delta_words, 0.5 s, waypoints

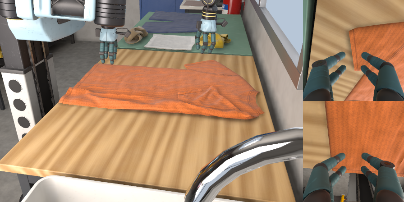R -184 433 1198, -7 100 3, -8 2 -100, 36, tips 19 -26 131, 19 26 131, -19 26 131, -19 -26 131. L 233 424 1291, -6 100 0, 22 1 -97, 36, tips 18 26 131, 19 -26 131, -19 -26 131, -19 26 131. Base. Camera 1335, 0 47 88, 100 1 0

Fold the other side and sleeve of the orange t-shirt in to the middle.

R left 30 down 20 away 60 cw 6 tipleft 6 open 1t500500500i500500500m500500500r500500500 L right 33 down 27 near 4 ccw 7 tipright 3 close 1i500500500m500500500r500500500 B500500500
